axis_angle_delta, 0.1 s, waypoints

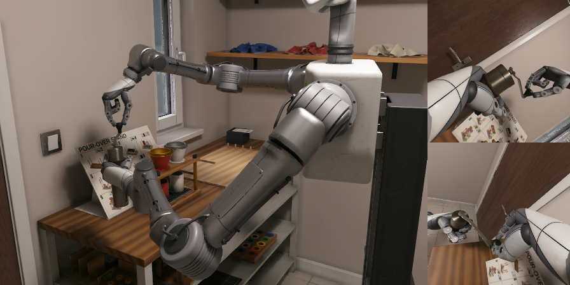R 751 -69 1259, -7 2 -100, 77 64 -4, 6, tips 16 36 133, 17 67 135, 7 48 68, -11 47 60. L 715 -1 1161, 33 -93 16, -93 -35 -10, 0, tips 18 -41 122, 22 -45 100, 6 -33 92, -9 -28 80. Base. Camera 35 1105 1564, 30 -91 -27, -95 -31 -1

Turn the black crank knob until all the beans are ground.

right position: -0.2 -0.2 -0.2; rotation: -0.78 -0.57 0.24 0.6; gripper: 0.0; thumb: -0.2 1.6 -0.5; index: 0.3 -1.7 -0.6; middle: 0.0 -0.1 0.0; ring: 0.0 -0.1 0.0
left position: 0.0 0.0 0.3; rotation: -0.42 -0.17 0.89 0.6; thumb: 1.0 -4.7 -2.5; index: -0.2 -0.2 -4.3; middle: -0.1 -1.1 -3.6; ring: 0.1 -1.7 -3.0
base: 0.0 0.1 0.0
